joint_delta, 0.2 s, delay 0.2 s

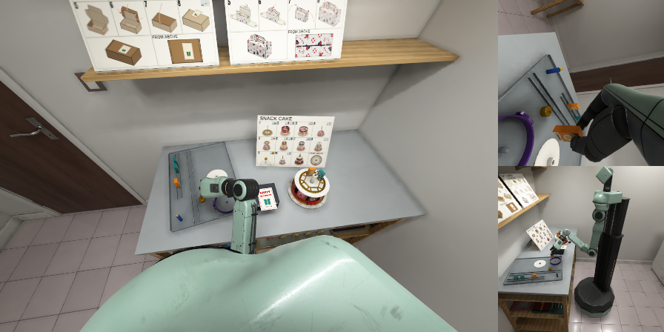R joints 47 -1 130 49 -93 -95, 487 -198 951, 57 -32 -76, 58 81 9, 3, tips 19 40 148, 21 70 150, 8 54 77, -14 51 68. Torso joints 638. Base. Head -43 52. Camera 85 -51 1611, 45 -42 -79, -68 -73 0

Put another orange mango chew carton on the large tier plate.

R653512526555421488497t501509498i501490497m500500500r500500500 B500500500
